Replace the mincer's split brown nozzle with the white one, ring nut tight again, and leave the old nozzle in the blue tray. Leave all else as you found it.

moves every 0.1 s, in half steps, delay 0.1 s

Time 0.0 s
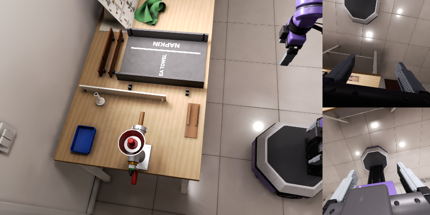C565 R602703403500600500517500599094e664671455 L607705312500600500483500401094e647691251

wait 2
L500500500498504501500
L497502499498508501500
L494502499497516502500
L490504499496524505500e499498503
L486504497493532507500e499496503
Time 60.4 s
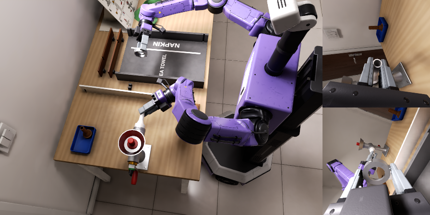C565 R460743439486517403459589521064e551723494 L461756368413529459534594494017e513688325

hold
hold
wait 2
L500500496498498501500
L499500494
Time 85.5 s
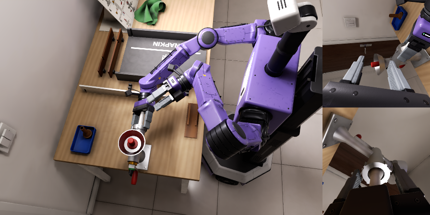C565 R461755349485500401580441488075e536731446 L476722361416528454534594496055e534673310

R500500500522500649500
R500500500523500648500e498504501
R500500500523500648500
R501500502523500648500
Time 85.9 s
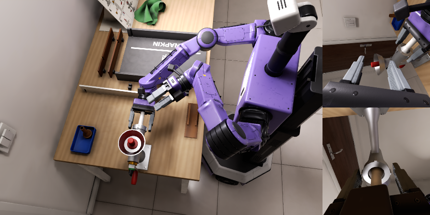C565 R460755349485500401597521486075e536733447 L476722361416528454534594496055e534673310

R501500502522500649500
R501500502522500649500
R501500502522500649500
R501498502522500649500
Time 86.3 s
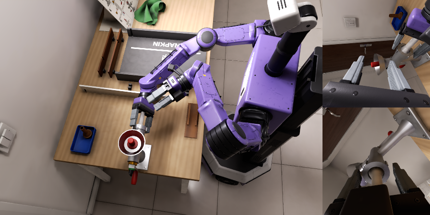C565 R460755349485500401550586492075e536734448 L476722361416528454534594496055e534673310

R500500500523500648500
R500500500522500642500
R500500500517500603500
R500500500508500551462
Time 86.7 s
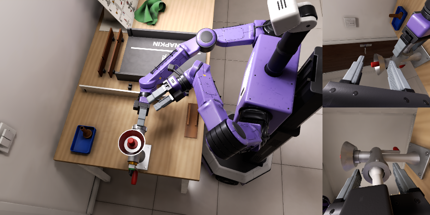C565 R460755349485500401471596504075e536737449 L476722361416528454534594496055e534673310

R500498500497500476500
R500498500487500414500
R500500500480500373500
R500500500477500357500
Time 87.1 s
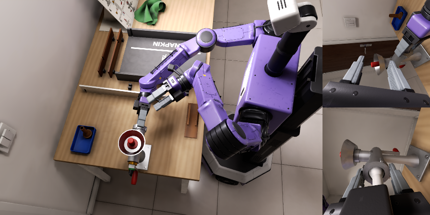C565 R460755349485500401483598502059e536737449 L476722361416528454534594496055e534673310

R500500500477500352500
R500500500478500351500
R500500500478500351500
R502500499478500351500
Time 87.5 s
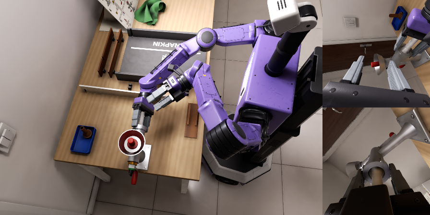C565 R460755349485500401560579491059e536735448 L476722361416528454534594496055e534673310

R502500499477500352500
R502500499477500352500
R502500499477498352500
R502500499477498352500
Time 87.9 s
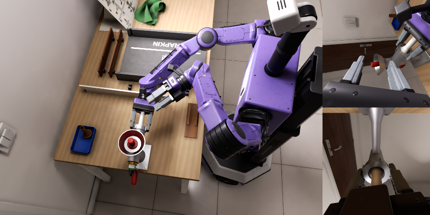C565 R460755349485500401599508485059e536732448 L476722361416528454534594496055e534673310

R502500499478498351500
R502500499478498351500
R502500499477498352500
R502500499479498360500
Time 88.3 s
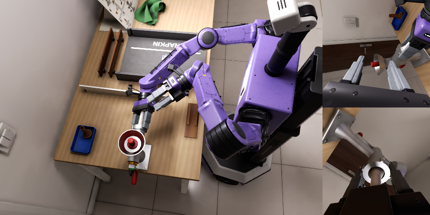C565 R460755349485500401572431489059e536731446 L476722361416528454534594496055e534673310

R502500499483498397500
hold
hold
R503500501499500494500
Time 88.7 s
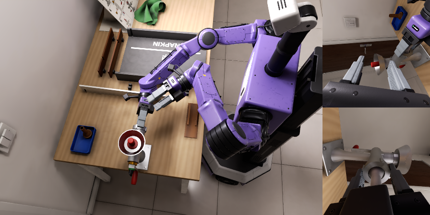C565 R460755349485500401526403496059e536730445 L476722361416528454534594496055e534673310

hold
hold
hold
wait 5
R503500501508498547516
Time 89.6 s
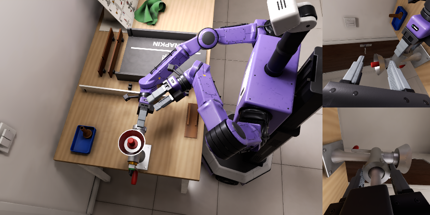C565 R460755349485500401524403496059e536730446 L476722361416528454534594496055e534673310

R503500501513498593500
R500498500518500632500
R498498501521500644500
R498500501523500648500
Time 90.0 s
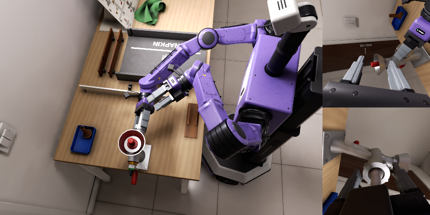C565 R461755349486500401558419492075e536731446 L476722361416528454534594496055e534673310

R499500503523500648500
R501500502522500649500
R501498502522500649500
R500500500522500649500
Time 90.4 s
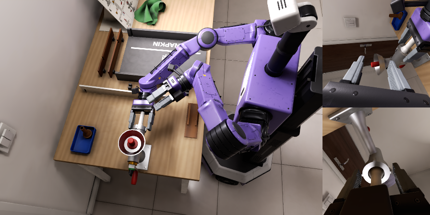C565 R460755349486500401598489486075e536732447 L476722361416528454534594496055e534673310

R500500500522500649500
R500500500522500649500
R501500502522500649500
R501500502523500648500
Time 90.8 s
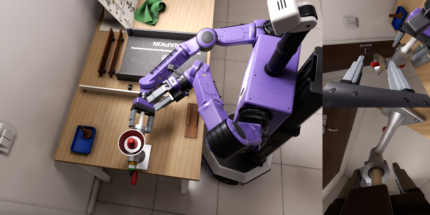C565 R460755349486500401573567489075e536735448 L476722361416528454534594496055e534673310

R501500502523500648500
R500498500523500648500
R500500500522500649500
R500500500522500649500
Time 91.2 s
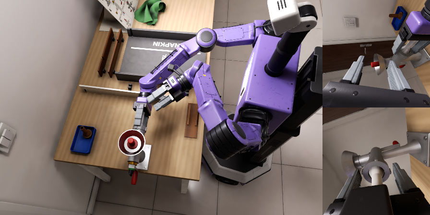C565 R460755349485500401500600500075e536737449 L476722361416528454534594496055e534673310

R501500502521500640500
R501500502517500603500
hold
R500500500504500521500
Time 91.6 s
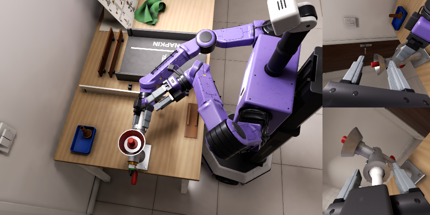C565 R461755349486500401430571510075e536740450 L476722361416528454534594496055e534673310

hold
hold
R500500500500500500463
hold
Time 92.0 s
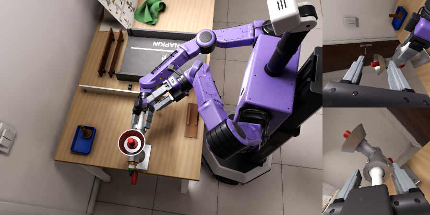C565 R460755349486500401424564511075e536740450 L476722361416528454534594496055e534673310

hold
hold
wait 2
R501498502493500455500
R501498502485500408500
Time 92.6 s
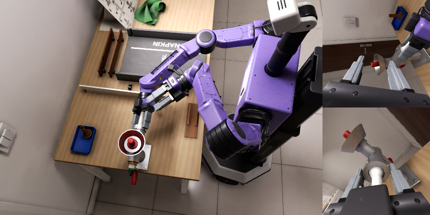C565 R460756349486500401424564511061e536740450 L476722361416528454534594496055e534673310

R500498500480500369500
R500498500477500357500
R500500500478500354500
R500500500477500352500
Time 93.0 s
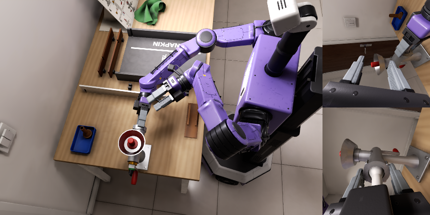C565 R460755349485500401482598503059e536738450 L476722361416528454534594496055e534673310

R500500500478500351500
R500500500478500351500
R500500500478500351500
R500500500478500351500
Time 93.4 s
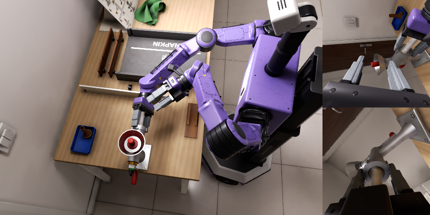C565 R460755349485500401560580491059e536735449 L476722361416528454534594496055e534673310

R500500500478500351500
R500500500479498356500
R500500500481498375500
R501500502485498396500
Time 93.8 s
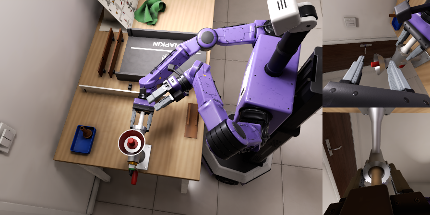C565 R460755349485500401598509485059e536733448 L476722361416528454534594496055e534673310

R503500501487498414500
R503500501488498423500
R500498500501500513500
hold
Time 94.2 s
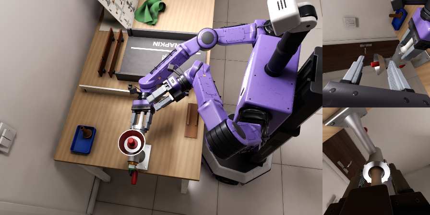C565 R460755349486500401592464487059e536732447 L476722361416528454534594496055e534673310

hold
hold
hold
R500500500498500489500
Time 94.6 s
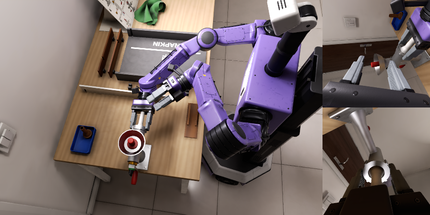C565 R460755349485500401597480486058e536732447 L476722361416528454534594496055e534673310

R500500500496500474500
R500500500495500461500
R500500500494500457500
R500500500495500465500
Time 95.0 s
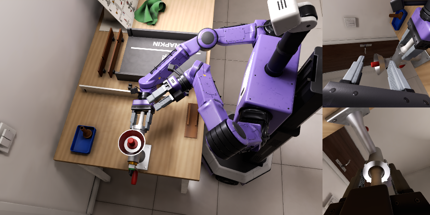C565 R460755349486500401595471486059e536732447 L476721361416528454534594496055e534673310

hold
hold
hold
hold
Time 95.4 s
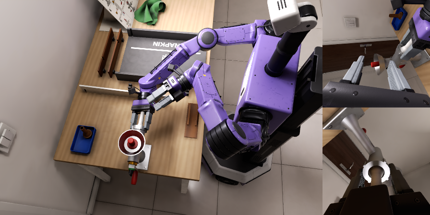C565 R460755349486500401591461487059e536732447 L476722361416528454534594496055e534673310

R500500500500500496526
R501500502
hold
hold
R501498506
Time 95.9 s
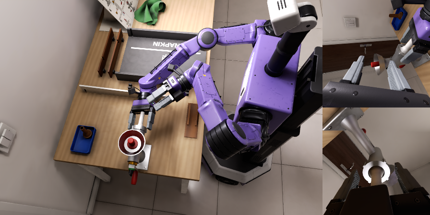C565 R460755349486500401590459487085e536732447 L476722361416528454534594496055e534673310

R502498515
R506498532
R510500557
R511500583
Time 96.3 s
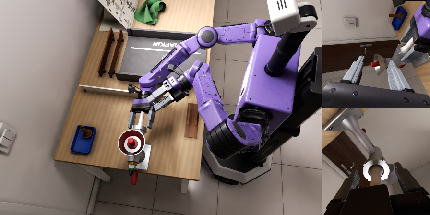C565 R461755351485500401590459487085e536731449 L476722361416528454534594496055e534673310

R515498604
R517488614
R518474616
R518458609
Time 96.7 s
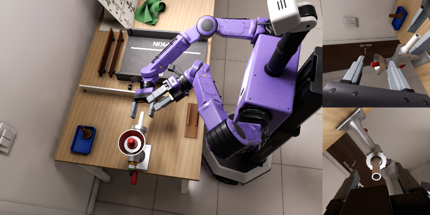C565 R462755365485500401590459486085e537727463 L476722361416528454534594496055e534673310

R515442597
R512440577
R509448556
R507466534
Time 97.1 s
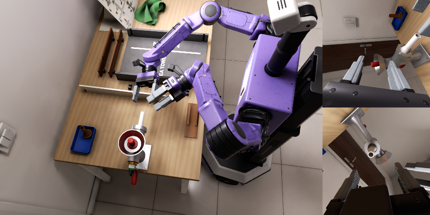C565 R465747382485500401590459486085e542720476 L476722361416528454534594496055e534673310

R503482517
R501492506
hold
hold
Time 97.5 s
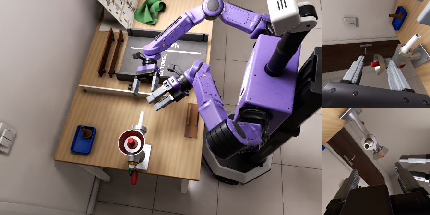C565 R466743386485500401590459487085e543718479 L476722361416528454534594496055e534673310

hold
hold
hold
hold
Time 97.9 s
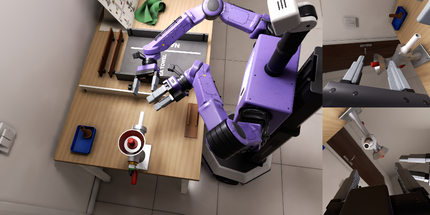C565 R465743386486500401590459487085e543718479 L476722361416528454534594496055e534673310

hold
hold
hold
hold
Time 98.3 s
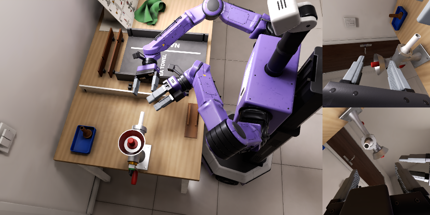C565 R465743386486500401590459487085e543718479 L476722361416528454534594496055e534673310

done
